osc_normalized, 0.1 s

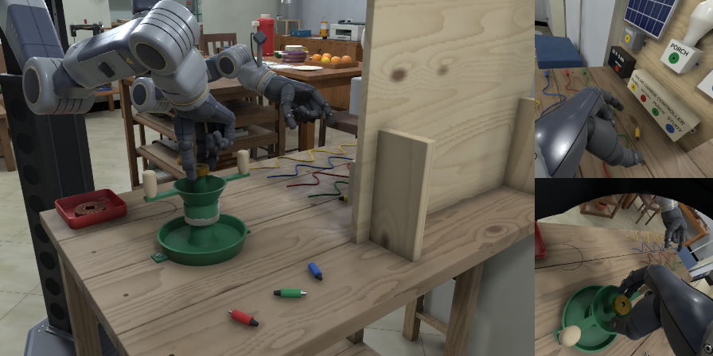R 547 -269 961, 0 -1 -100, -17 99 -1, 39, tips 15 19 124, 24 74 125, 6 74 125, -10 40 66, -21 39 60. L 619 57 970, 58 -55 -60, -69 -73 0, 50, tips 15 -2 124, 15 -91 126, 6 -43 74, -10 -40 66, -22 -39 59. Base. Camera 947 -855 1209, -40 84 -36, 90 43 0

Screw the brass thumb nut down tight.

[0.000, 0.000, 0.000, 0.000, 0.000, 0.000, 0.18, 0.000, 0.000, 0.000, 0.000, 0.000, 0.000, 0.000, 0.000, 0.000, 0.000, 0.000, 0.000, 0.000, 0.000, 0.000, 0.000, 0.000, 0.000, 0.000, 0.000, 0.000, -0.05, 0.000, 0.000, 0.000, 0.000, 0.000, 0.000, 0.000, 0.000, 0.000, 0.000, 0.000, 0.000, 0.000, 0.000, 0.000, 0.000, 0.000, 0.000]
